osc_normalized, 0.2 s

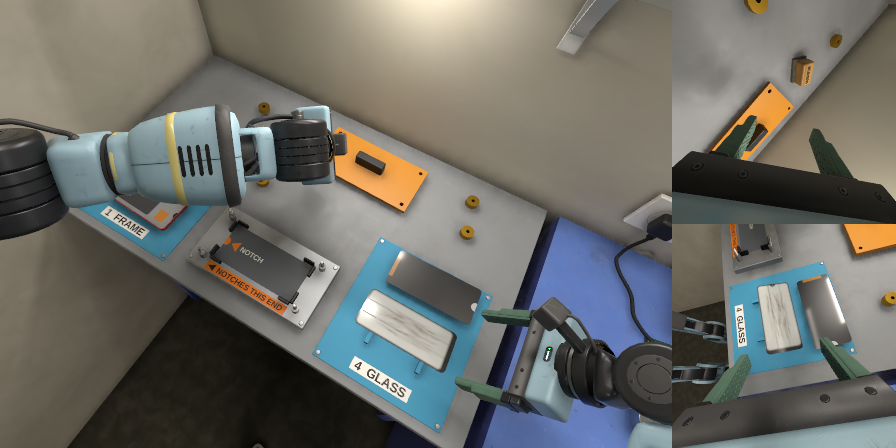R 494 -20 86, -15 55 -82, 97 25 0, 96. L 583 378 103, 58 36 -73, 46 60 65, 74. Base. Camera 276 80 624, 35 30 -89, 70 -71 4

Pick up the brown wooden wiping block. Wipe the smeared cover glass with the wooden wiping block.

[0.000, 0.000, 0.000, 0.000, 0.000, 0.000, -0.75, 0.030, 0.111, -0.011, 0.415, 0.258, -0.276, -0.35, 0.000, 0.000, 0.000]
